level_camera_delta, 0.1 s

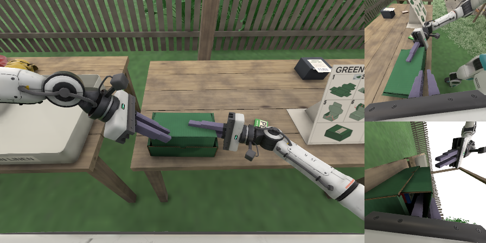R 36 460 331, -96 9 26, 0 -95 32, 11. L -51 394 250, 67 74 6, 20 -10 -97, 13. Base. Head 0 53. Camera 1362, 0 79 61, 100 0 0

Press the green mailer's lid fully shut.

R500502499500499499489 L495484526490510510540 B500500500 E499500
